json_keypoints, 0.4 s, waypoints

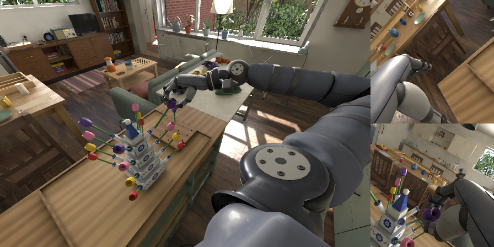R 417 -314 423, 34 44 -83, 77 38 52, 19, tips 15 30 124, 24 64 125, 6 65 125, -10 42 56, -22 41 51. L 533 296 454, 0 0 -100, -100 0 0, 96, tips 15 12 123, 21 -106 124, 4 -106 125, -13 -107 122, -28 -104 102. Base. Head -46 43. Camera 107 -59 702, 51 -52 -68, -72 -70 0
{"right": {"points": [376.0, -367.2, 522.8, 401.8, -321.4, 413.2, 431.9, -306.7, 433.4], "thumb": [15.1, 30.0, 124.0], "index": [23.8, 63.6, 125.2], "middle": [5.7, 64.8, 125.2], "ring": [-10.0, 42.4, 56.2], "little": [-21.7, 41.4, 51.0]}, "left": {"points": [532.9, 295.6, 574.3, 475.0, 295.6, 454.3, 591.0, 295.6, 454.4], "thumb": [15.1, 12.0, 123.1], "index": [21.1, -105.7, 124.2], "middle": [4.0, -106.2, 125.3], "ring": [-12.5, -106.9, 121.5], "little": [-28.1, -104.4, 102.2]}, "base": [0.0, 0.0, 0.000], "head": [-0.800, 0.751]}

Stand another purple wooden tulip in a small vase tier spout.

{"right": {"points": [373.8, -361.6, 526.0, 405.5, -311.6, 420.8, 424.1, -302.5, 433.6], "thumb": [16.2, 45.2, 119.6], "index": [22.5, 55.7, 123.0], "middle": [5.6, 56.8, 122.3], "ring": [-10.2, 42.6, 55.8], "little": [-21.2, 40.7, 51.3]}, "left": {"points": [533.9, 295.0, 574.1, 476.0, 295.0, 454.0, 592.0, 295.0, 454.1]}, "base": [0.2, 0.0, 0.000], "head": [-0.798, 0.751]}
